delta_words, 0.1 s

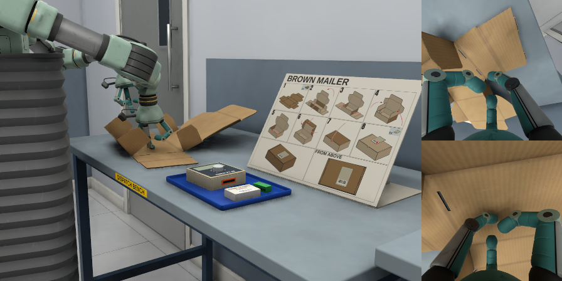R -201 314 1439, 3 99 10, 27 -11 96, 13, tips 0 5 142, 17 10 109, -17 10 108. L -310 217 1693, 19 98 -12, -38 18 91, 10, tips 0 0 147, 17 -10 108, -16 -10 108. Base. Camera 1125, 0 20 98, 100 0 0

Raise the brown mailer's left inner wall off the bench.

R left 3 down 22 near 4 tipnear 2 tipleft 1 open 21t500459515i500500500m500499500 L left 17 down 4 away 6 tipnear 1 tipleft 4t500500500i500501500m500500500 B500500500
